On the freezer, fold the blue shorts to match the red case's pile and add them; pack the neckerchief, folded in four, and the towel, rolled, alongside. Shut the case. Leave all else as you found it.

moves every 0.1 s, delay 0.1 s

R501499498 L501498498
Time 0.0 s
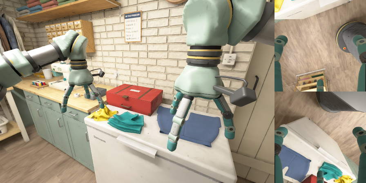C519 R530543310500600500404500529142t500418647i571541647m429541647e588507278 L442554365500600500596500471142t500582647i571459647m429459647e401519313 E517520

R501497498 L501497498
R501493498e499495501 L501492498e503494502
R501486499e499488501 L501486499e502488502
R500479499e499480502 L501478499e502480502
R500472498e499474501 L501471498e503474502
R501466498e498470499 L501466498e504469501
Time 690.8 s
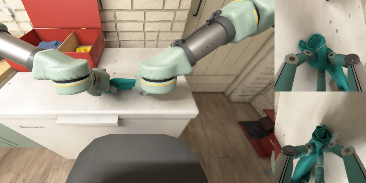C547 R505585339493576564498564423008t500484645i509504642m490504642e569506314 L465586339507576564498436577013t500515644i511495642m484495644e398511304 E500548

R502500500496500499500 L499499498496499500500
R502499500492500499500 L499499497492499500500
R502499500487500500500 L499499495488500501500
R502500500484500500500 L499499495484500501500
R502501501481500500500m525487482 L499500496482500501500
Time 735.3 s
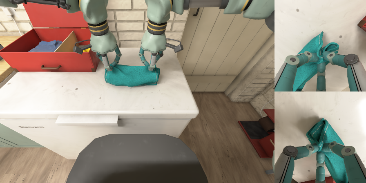C547 R511574356495599512415502448006t500488644i510505643m492505642e575510314 L469574355505599513412498548009t500514644i508494642m488496643e411503305 E500548

R500509513511502501500 L500509515511501500500
R500507514512501500500 L500508516511501500500
R500506514512500500500 L500506516512500500500
R500505515513500500500 L500505517513500500500
R501505516513500500500 L500504517513500500500
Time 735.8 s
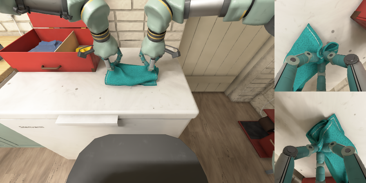C547 R511578362495596527413509451006t500488644i510505643m492505642e576512315 L469578362505596527413491548009t500514644i507494642m488496643e410505306 E500548

R501505516513501500500 L500505517513500500500
R501505515512501500500 L500506515513499500500
R500506513512501500500 L500506513513499500500
R500507511513500500500 L500507511513499500500
R500510507513500500500e501505502 L500509508513500500500
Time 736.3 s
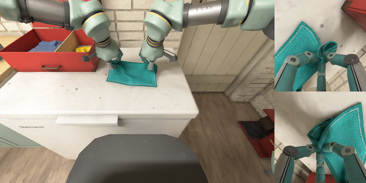C547 R511581370495590544413518454006t500488644i510505643m492505642e577514315 L469581369504590544413482545008t500514644i507494642m487497643e410506307 E500548

R501512505513500500500 L500512506513500500500
R501514503512500500500 L499514503512500500500
R501515502511500500500 L500515502511500500500
R500514501510500501500 L500514501509499500500
R500511500508500501500 L500511500508499500500e502508505
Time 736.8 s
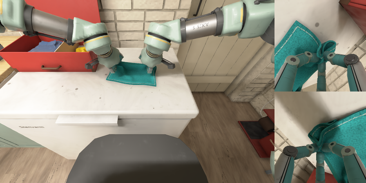C547 R511586373495581559413526458006t500488644i510505643m492505642e577516316 L469586373504581559413474542008t500514644i507494641m487497643e409509309 E500548

Rt500520488 Le502505504
L501502498
R501500499
L500500499
hold
